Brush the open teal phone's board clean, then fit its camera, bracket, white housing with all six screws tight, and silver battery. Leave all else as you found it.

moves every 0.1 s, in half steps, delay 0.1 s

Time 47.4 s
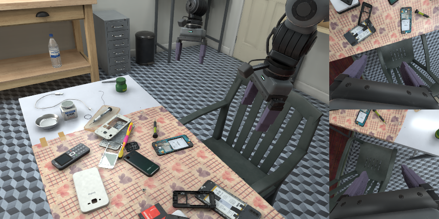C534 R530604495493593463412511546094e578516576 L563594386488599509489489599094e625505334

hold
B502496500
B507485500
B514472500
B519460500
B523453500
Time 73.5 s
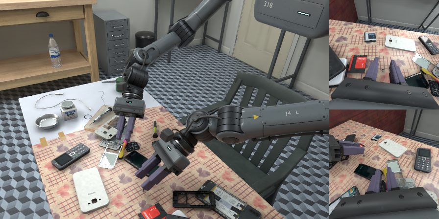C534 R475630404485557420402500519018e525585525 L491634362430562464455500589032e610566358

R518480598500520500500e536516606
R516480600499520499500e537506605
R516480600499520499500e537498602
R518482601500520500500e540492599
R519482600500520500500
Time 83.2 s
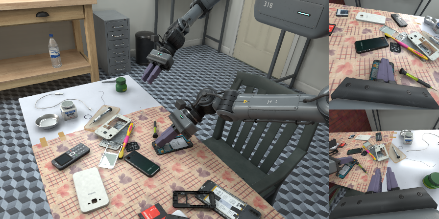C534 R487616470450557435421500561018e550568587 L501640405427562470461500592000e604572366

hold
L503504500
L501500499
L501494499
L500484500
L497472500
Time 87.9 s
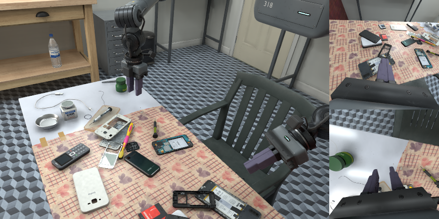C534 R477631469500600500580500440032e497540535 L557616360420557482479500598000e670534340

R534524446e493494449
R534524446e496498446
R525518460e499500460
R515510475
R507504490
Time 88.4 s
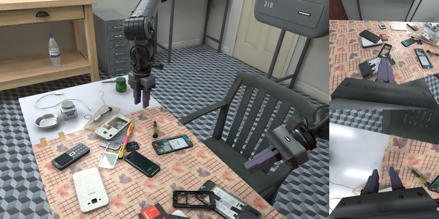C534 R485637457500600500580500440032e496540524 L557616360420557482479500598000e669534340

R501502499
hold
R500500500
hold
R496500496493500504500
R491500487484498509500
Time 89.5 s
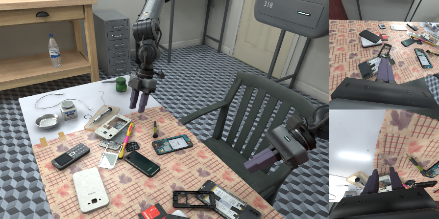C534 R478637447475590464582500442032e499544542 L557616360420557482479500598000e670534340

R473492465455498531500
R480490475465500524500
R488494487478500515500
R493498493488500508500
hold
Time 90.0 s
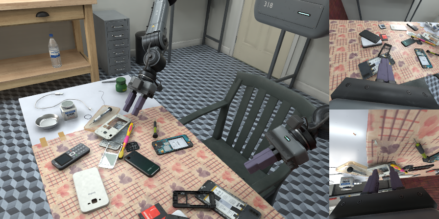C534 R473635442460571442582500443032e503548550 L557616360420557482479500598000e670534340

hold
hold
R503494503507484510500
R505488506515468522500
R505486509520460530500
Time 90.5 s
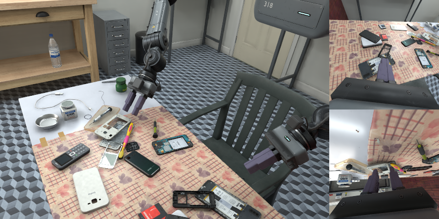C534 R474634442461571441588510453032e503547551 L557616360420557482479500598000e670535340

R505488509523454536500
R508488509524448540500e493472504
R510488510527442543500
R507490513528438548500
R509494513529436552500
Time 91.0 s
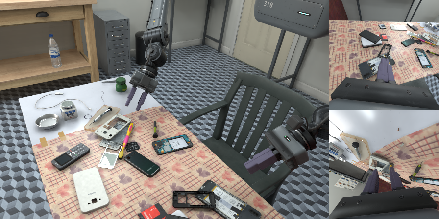C534 R476631445464570439586551508032e501540553 L557616360420557482479500598000e669534340

R512494513531432556500
R511496515531430556500e494472503
R508498514530428559500
R508500514529428560500
R511502515529430560500e504494513
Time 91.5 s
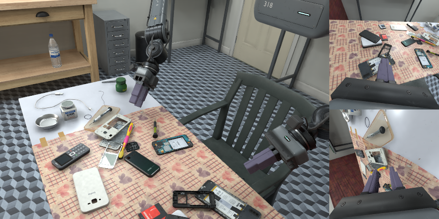C534 R479630449467569436522571566032e501534554 L557616360420557482479500598000e670534340

R512504513529430560500e507502516
R509506513526432560500e508506517
R509508513523434557500e505502512
R509508513524438555500e508506514
R507508510521442555500e508508514
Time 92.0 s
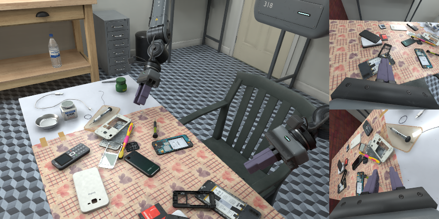C534 R482631453470568434442542570032e502535558 L557616360420557482479500598000e670534340

R508512512518446549500e507510510
R507514510517452544500e507510510
R505512509514460539500
R505512506512468530500
R503508503506482519500
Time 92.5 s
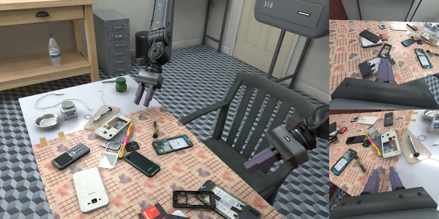C534 R484635455472567432409503540032e504537560 L557616360420557482479500598000e670534340

hold
hold
hold
R500506500500500500485
R500514500
R500522500
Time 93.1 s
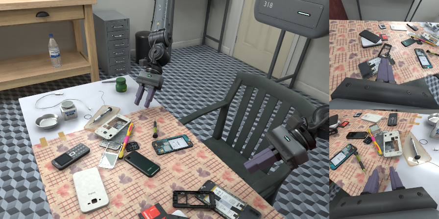C534 R484636455471567432408500538032e504538559 L557616360420557482479500598000e670534340

R500526500
R500524500
R500516500
R501508501
R500504503
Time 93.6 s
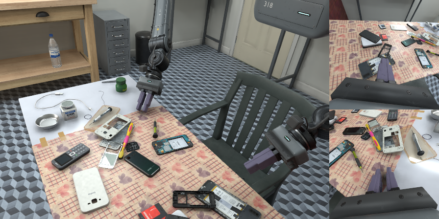C534 R484642455471567431408500538017e503541557 L557616360420557482479500598000e670534340

hold
hold
R500502500500500500483
hold
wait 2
R500502500
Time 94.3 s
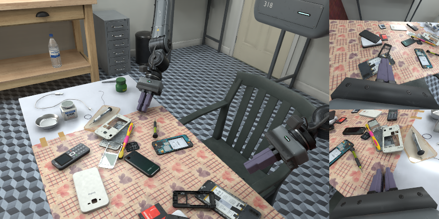C534 R484642456471567431408500538006e503541557 L557616360420557482479500598000e670534340

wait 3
R500500500
R500496500
R500482500
R501470499
R510466490500506500500
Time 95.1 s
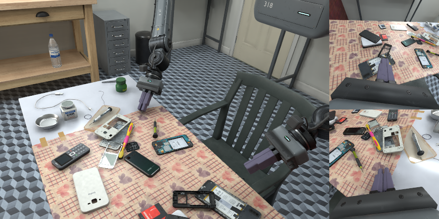C534 R484639456471567431408500538005e504539559 L557616360420557482479500598000e670534340

R522468477501512499500
R540476458500520500500e488506470
R554488441500528500500
R565496434500534500500
R569498430500536500500
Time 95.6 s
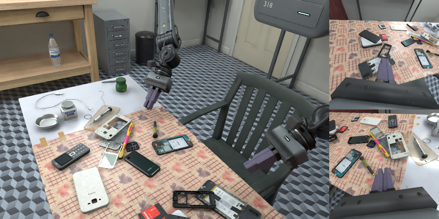C534 R493633445460567438416500554005e501544548 L557616360420557482479500598000e670535340

R573500429500538500500
R575500428500540500500
R573500429501540501500
R569500433501538501500
R567502437500534500500
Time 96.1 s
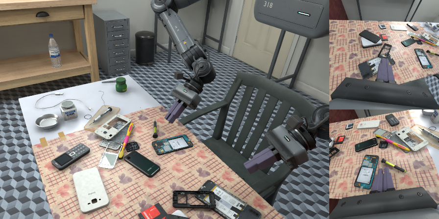C534 R513633425440567456441500581005e507565520 L557616360420557482479500598000e670535340

R561504443500530500500
R547508456500524500500
R529514473500516500500
R513516488
R503514497500502500500
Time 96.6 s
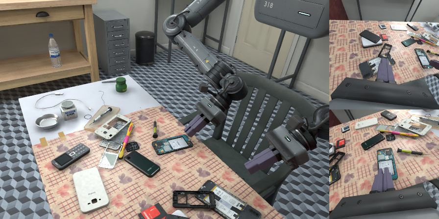C534 R526635413432567471461500592005e518575503 L557616360420557482479501598000e670534340

hold
hold
hold
R500504500
R500510500
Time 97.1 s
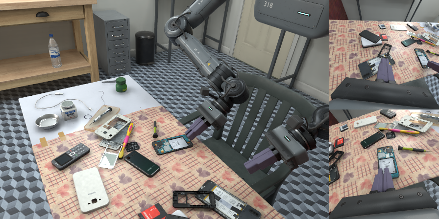C534 R526637413432567471461500592005e518575503 L557616360420557482479500598000e670534340

R500514500
R500514500
R500512500
R500508500501500501500
hold
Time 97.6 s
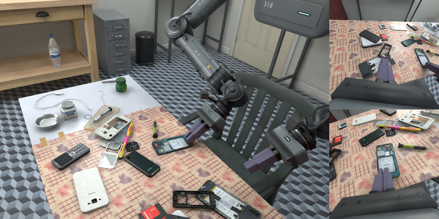C534 R526640413432567471461500592005e518575502 L557616360420557482479500598000e670534340

R500502500500500500510
R500500500500500500507
hold
hold
hold
hold
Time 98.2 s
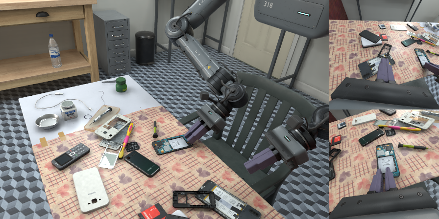C534 R526640413431567472461500592012e519575502 L557616360420557482479500598000e670534340

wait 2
R500498500500500500507
R500494500
R500494500
R500496500
R500496500
hold
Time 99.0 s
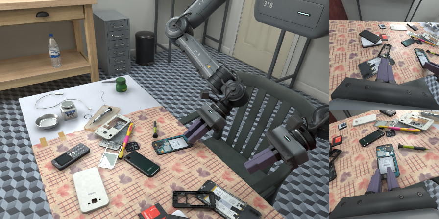C534 R526639413431567472461500592019e518575502 L557616360420557482479500598000e670534340

hold
R500500500
hold
R500500500500500500481
hold
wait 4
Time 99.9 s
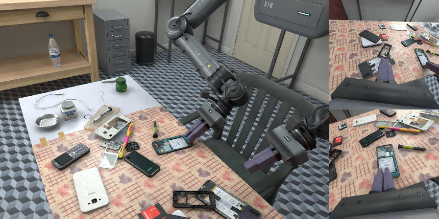C534 R526639413431567472461500592000e518575502 L557616360420557482479500598000e670534340

hold
R500502500
R500504500
R500504500
R500506500
R500506500
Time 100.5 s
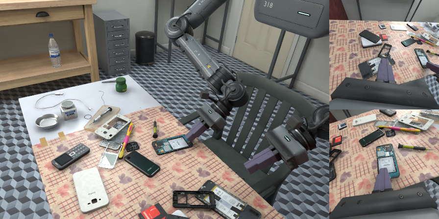C534 R526639413431567472461500592000e518575502 L557616360420557482479500598000e670534340

R501506501
hold
R500506503
hold
hold
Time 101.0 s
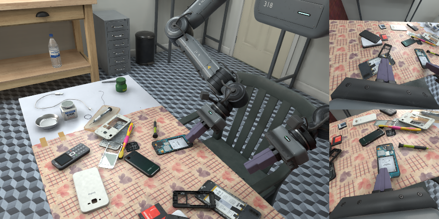C534 R527640413431567471461500592000e518575502 L557616360420557482479500598000e670534340

R500498503
R499490501
R497478500
R499470499
R500474500
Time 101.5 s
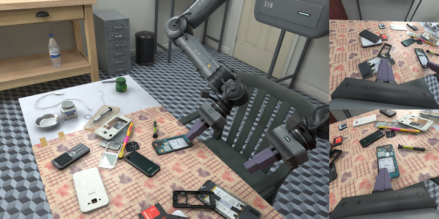C534 R526638413431567471461500592000e518575502 L557616360420557482479500598000e670535340

R500482500
hold
R500498500
hold
hold
R500504500500500500515
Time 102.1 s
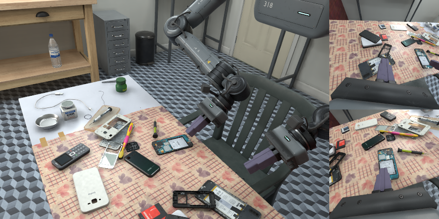C534 R526634413431567472461500592000e517575503 L557616360420557482479500598000e670534340

R500510500
R500518500
R500524500
R500522500
R500516500
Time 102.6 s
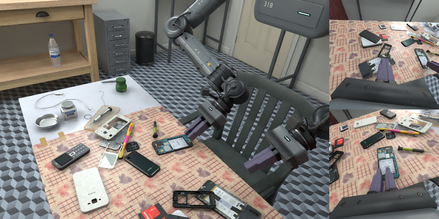C534 R526638413431567472461499592015e518575502 L557616360420557482479500598000e670534340

R500512500
R500508500
hold
hold
R500500500500500500491
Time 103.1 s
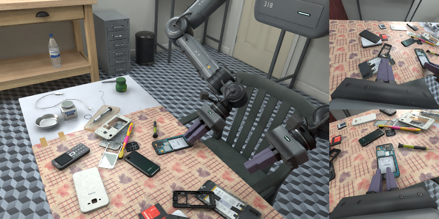C534 R526640413431567472461500592015e518575502 L557616360420557482479500598000e670534340

hold
hold
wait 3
R500500500500500500507
hold
hold
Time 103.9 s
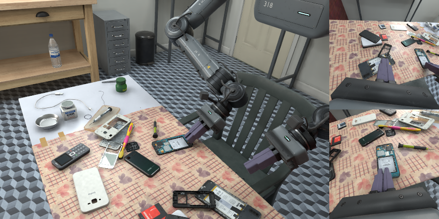C534 R526640413431567472461500592006e518575502 L557616360420557482479500598000e670534340

hold
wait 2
R500498500
R500494500
R500492500
R500494500
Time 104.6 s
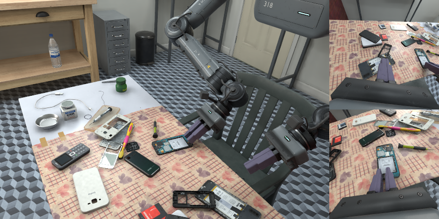C534 R526639413431567472461500592013e518575502 L557616360420557482479500598000e670534340

hold
R500498500
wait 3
R500500500500500500487
hold
hold
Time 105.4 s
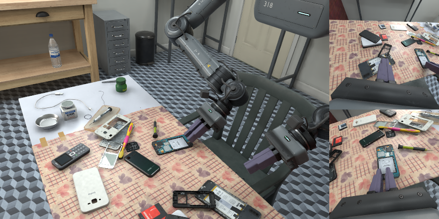C534 R526639413431567472461500592013e518575502 L557616360420557482479500598000e670534340

hold
hold
hold
R500502500
hold
R500504500
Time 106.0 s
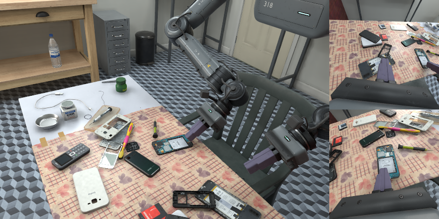C534 R526639413431567472461500592000e518575502 L557616360420557482479500598000e670534340

R500506500
R501506501
R501506501
R500506500
R500506500
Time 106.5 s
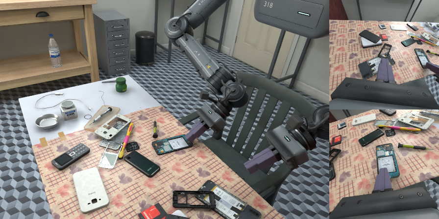C534 R526640413431567472461500592000e518575502 L557616360420557482479500598000e670534340

R501506501
hold
hold
R501504501
R500500500
